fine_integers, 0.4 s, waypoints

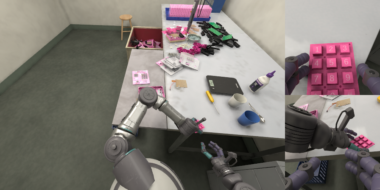R 304 -26 126, 50 77 -39, 78 -60 -19, 26, tips 0 -19 96, 8 19 96, -8 19 96. L 421 43 12, 69 -16 -70, -31 -94 -10, 50, tips 0 32 96, 8 -29 97, -8 -29 97. Camera 28 57 611, 39 47 -79, 77 -64 0
30448,-2573,12650,-20338,-8425,-11996,2629,0,-1908,9620,760,1851,9630,-760,1851,9630,42126,4335,1246,28242,-5146,11948,5043,0,3237,9618,760,-2938,9671,-760,-2933,9663

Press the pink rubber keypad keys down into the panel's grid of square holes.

30465,-2551,12643,-20338,-8428,-11999,2646,0,-1898,9643,760,1795,9626,-760,1795,9626,42170,4407,1239,28255,-5129,11955,4129,0,2605,9625,760,-2672,9672,-760,-2634,9670
